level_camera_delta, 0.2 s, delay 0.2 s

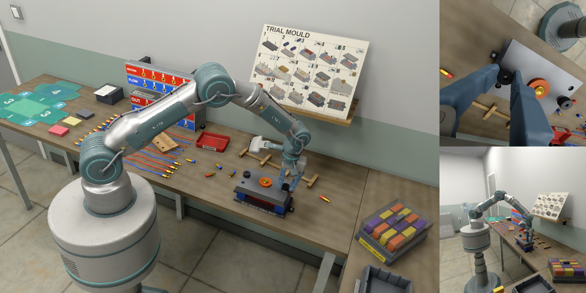R 263 942 1011, -9 100 1, -97 -9 24, 27. Camera 1059, 1 60 80, 100 -2 0

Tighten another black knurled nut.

R509500509501611499491
